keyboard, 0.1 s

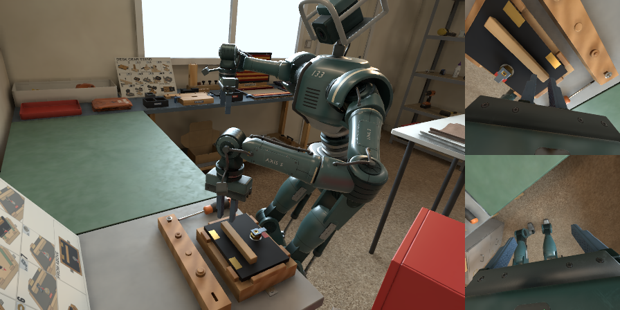R -7 322 1133, 0 100 0, -19 0 98, 110. L 18 472 622, 1 100 0, -91 0 42, 24. Base. Camera 1376, 3 43 90, 100 -7 0

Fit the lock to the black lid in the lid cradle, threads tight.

L> a22 w6 q10
